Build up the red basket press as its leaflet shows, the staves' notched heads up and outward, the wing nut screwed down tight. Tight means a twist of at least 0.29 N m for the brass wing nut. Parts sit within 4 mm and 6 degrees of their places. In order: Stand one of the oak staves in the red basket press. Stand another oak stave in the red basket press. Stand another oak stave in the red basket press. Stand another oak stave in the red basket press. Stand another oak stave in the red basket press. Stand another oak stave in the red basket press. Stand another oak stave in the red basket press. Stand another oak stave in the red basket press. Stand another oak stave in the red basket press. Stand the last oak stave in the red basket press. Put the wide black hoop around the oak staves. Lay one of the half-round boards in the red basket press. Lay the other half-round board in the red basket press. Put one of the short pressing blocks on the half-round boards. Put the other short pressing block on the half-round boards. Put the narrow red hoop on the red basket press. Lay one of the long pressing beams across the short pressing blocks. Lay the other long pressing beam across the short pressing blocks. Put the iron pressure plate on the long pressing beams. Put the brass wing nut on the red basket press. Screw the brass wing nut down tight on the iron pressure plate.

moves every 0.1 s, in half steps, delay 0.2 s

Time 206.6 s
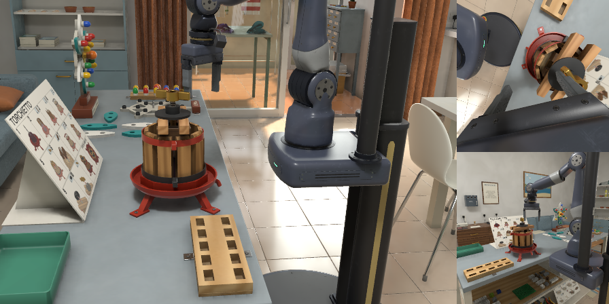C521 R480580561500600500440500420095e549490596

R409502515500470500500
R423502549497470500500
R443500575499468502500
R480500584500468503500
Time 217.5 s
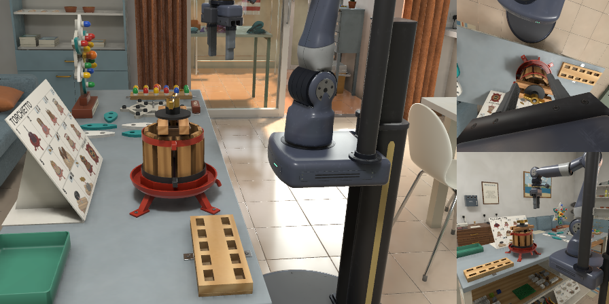C521 R493556567500600500563500422060e568489607

hold
hold
hold
hold
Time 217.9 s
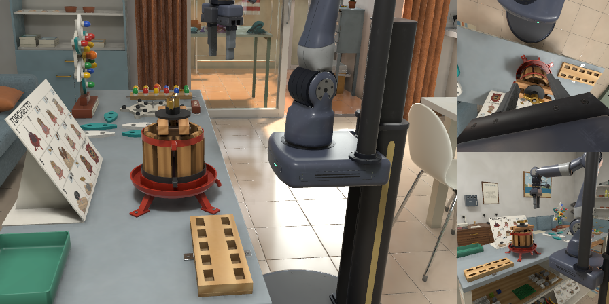C521 R493556567500600500563500422060e568489607

hold
hold
hold
hold
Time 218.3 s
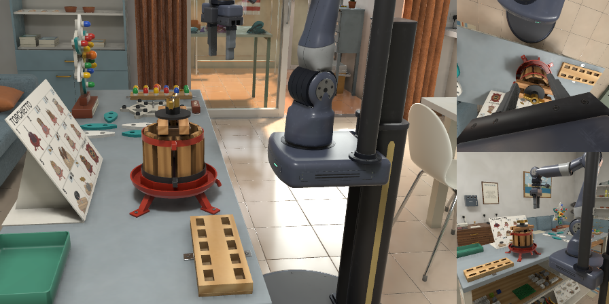C521 R493556567500600500563500422060e568489607

done
